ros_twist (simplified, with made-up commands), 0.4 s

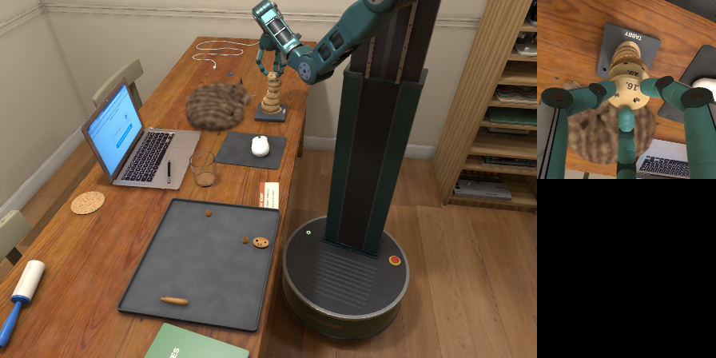R -204 -413 188, 0 0 -100, 100 6 0, 32, tips 0 -22 152, 22 13 153, -22 12 153. Base. Camera 1002 131 827, -67 -32 -67, -41 91 -2

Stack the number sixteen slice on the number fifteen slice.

twist: {linear: {x: 0.000, y: 0.000, z: -0.018}, angular: {x: 0.00, y: 0.00, z: 0.00}}
gripper: {position: 0.035}
thumb: {thumb_x: 0.000, thumb_y: -0.040, thumb_z: 0.011}
index: {index_x: 0.037, index_y: 0.020, index_z: 0.015}
middle: {middle_x: -0.037, middle_y: 0.022, middle_z: 0.013}
cmd_vel: {linear: {x: 0.000, y: 0.000}, angular: {z: 0.000}}
